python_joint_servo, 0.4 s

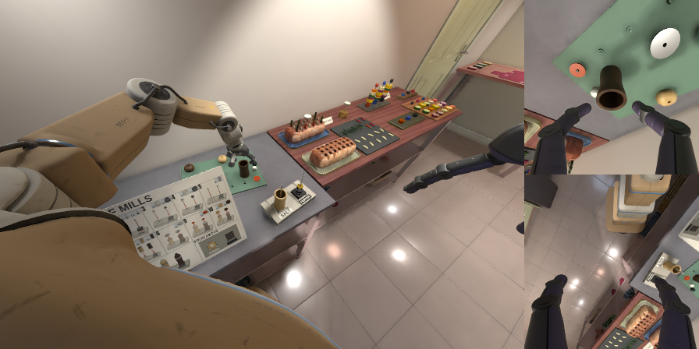R joints 135 15 -109 92 -84 43 72, 375 -165 439, 0 0 -100, 0 100 0, 126, tips 0 -74 146, 0 74 147. L joints 86 35 -122 62 -43 -4 49, 553 416 110, 36 11 -93, -29 96 0, 60, tips 0 38 146, 0 -38 146. Torso joints 671. Base. Head 30 48. Camera 85 41 678, 58 33 -75, 50 -87 0
right.servo_j([2.362, 0.259, -1.894, 1.609, -1.464, 0.751, 1.263])
right.gripper.move(0.126)
right.move_thumb(0.000, -0.074, 0.146)
right.move_index(0.000, 0.074, 0.147)
left.servo_j([1.506, 0.615, -2.123, 1.074, -0.757, -0.073, 0.851])
left.gripper.move(0.060)
left.move_thumb(0.000, 0.038, 0.146)
left.move_index(0.000, -0.038, 0.146)
torso.move(0.671)
base.move(0.000, 0.000, 0.000)
head.move(0.524, 0.839)

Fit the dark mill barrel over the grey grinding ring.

left.servo_j([1.456, 0.593, -2.122, 1.023, -0.720, -0.070, 0.838])
left.gripper.move(0.051)
left.move_thumb(0.000, 0.033, 0.146)
left.move_index(0.000, -0.033, 0.146)
